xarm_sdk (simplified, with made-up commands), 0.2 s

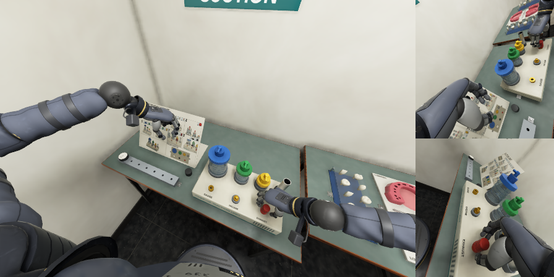R 346 -183 877, 0 0 -100, 65 76 0, 37, tips 15 21 125, 24 73 126, 6 73 126, -10 40 66, -22 39 59. L 479 241 1082, 0 0 -100, -64 76 0, 26, tips 15 -26 124, 24 -67 125, 6 -67 126, -10 -40 66, -21 -39 60. Base. Camera 129 15 1472, 67 13 -73, 19 -98 0
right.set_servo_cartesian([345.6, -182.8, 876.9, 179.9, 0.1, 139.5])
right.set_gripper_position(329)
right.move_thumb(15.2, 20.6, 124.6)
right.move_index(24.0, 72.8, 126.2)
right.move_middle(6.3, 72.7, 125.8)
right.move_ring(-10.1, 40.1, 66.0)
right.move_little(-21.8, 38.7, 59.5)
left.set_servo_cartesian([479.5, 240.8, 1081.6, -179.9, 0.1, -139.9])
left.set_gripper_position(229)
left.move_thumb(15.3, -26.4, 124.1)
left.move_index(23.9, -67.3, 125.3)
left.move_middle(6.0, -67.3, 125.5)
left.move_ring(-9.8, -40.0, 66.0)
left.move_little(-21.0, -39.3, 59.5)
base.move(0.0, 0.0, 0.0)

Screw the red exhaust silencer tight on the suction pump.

right.set_servo_cartesian([345.7, -182.8, 876.8, 180.0, 0.1, 139.4])
right.set_gripper_position(77)
right.move_thumb(15.1, 31.1, 124.6)
right.move_index(24.0, 64.8, 126.2)
right.move_middle(6.3, 64.7, 125.8)
right.move_ring(-10.2, 40.3, 65.6)
right.move_little(-21.5, 38.7, 59.4)
left.set_servo_cartesian([479.6, 240.7, 1081.6, -179.9, 0.2, -139.8])
left.set_gripper_position(230)
left.move_thumb(15.3, -25.8, 124.6)
left.move_index(23.8, -66.9, 125.3)
left.move_middle(5.9, -67.3, 125.5)
left.move_ring(-9.9, -40.0, 65.9)
left.move_little(-21.5, -39.3, 59.0)
base.move(-0.1, 0.0, 0.0)
